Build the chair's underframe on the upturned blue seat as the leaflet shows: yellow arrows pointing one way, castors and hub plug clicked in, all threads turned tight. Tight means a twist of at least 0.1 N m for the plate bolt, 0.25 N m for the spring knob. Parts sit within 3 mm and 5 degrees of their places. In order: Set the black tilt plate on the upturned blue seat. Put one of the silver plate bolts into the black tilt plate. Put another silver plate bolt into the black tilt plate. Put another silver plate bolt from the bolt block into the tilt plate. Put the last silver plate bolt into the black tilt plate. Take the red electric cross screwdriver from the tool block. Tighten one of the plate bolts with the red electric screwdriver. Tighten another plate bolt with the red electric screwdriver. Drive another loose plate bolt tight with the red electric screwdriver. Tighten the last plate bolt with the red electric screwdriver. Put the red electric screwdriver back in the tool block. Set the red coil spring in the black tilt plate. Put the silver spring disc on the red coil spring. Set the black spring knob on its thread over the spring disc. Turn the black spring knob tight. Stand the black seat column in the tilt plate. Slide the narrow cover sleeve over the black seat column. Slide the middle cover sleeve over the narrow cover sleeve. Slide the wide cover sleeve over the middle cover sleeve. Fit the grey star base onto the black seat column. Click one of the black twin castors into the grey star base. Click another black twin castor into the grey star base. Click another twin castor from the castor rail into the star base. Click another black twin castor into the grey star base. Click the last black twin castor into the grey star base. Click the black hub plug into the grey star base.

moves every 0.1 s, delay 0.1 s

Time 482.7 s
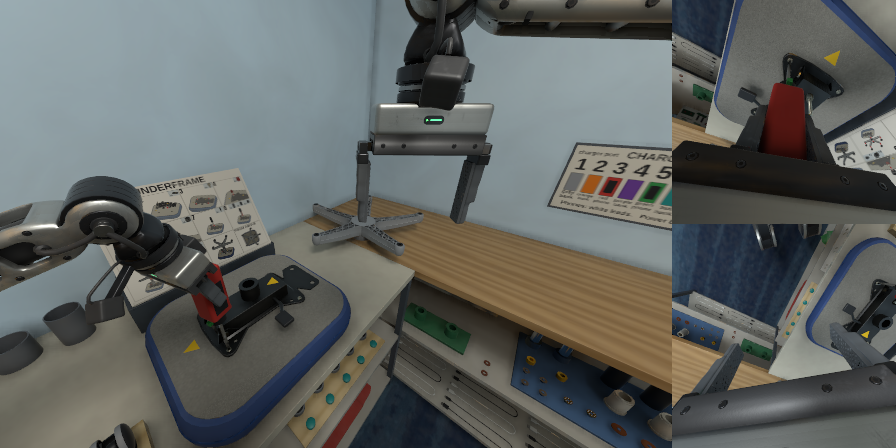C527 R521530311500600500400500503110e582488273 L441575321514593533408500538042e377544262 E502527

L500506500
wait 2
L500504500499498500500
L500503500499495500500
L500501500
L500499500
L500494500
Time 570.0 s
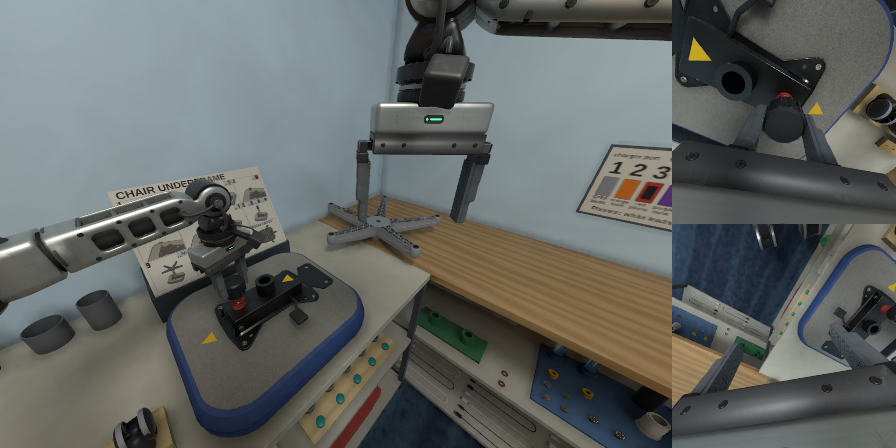C527 R521530311500600500400500503110e582488273 L440590342501600500453501411045e396541285 E502527

L499500500500500500500
L499500500500503500500
L499500500500507500500
L499500500500510500500
L500500500500509500500
hold
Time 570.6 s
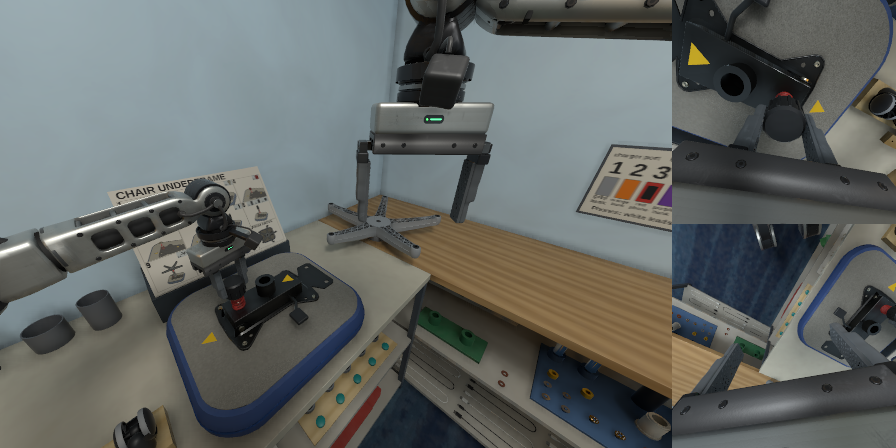C527 R521530311500600500400500503110e582488273 L440590342501600500449501414045e396541285 E502527

hold
L501500499500503500517
L500497499
L500484500
L497470500500501501500
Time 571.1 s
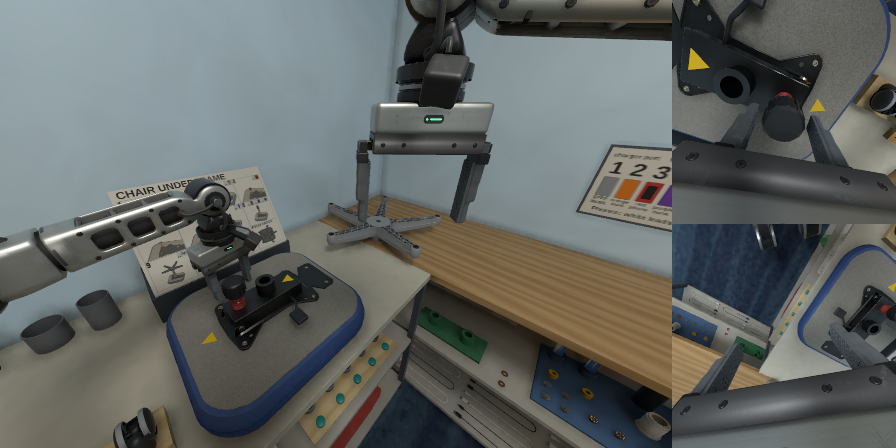C527 R521530311500600500400500503110e582488273 L440589342501600500445501417062e396541285 E502527

L484469497502499503500
L468476493503498506518
L452485489504497507500
L443492486504497507500
L439495484504497507500
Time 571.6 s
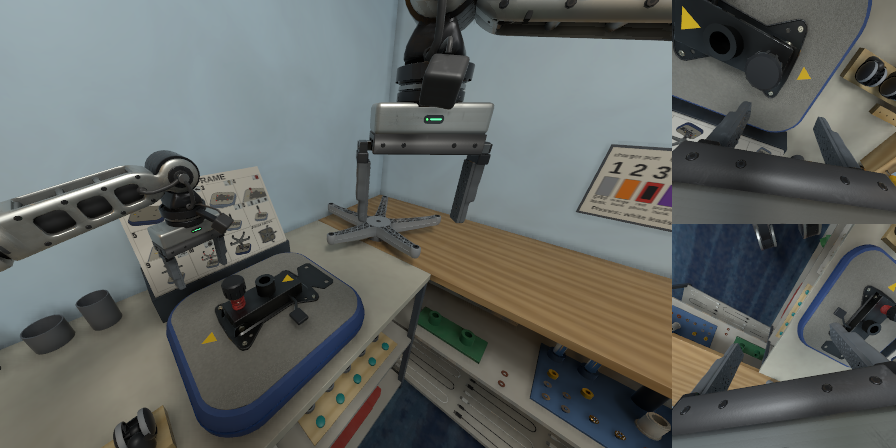C527 R521530311500600500400500503110e582488273 L424576338492600505447500415080e390535279 E502527

L439496484504498507500
L440496483503498506500
L440496482503497506500
L440495482503497506500
L440495481502498506500
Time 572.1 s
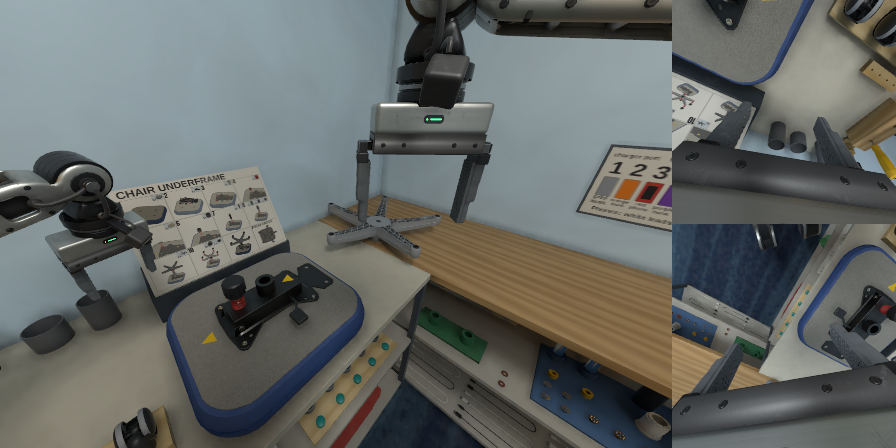C527 R521530311500600500400500503110e582488273 L395574330482598510451500413080e376535260 E502527

L441495481502498505500
L441496480502498505500
L441496480502498505500
L441495479502498505500
L441495479503498505500
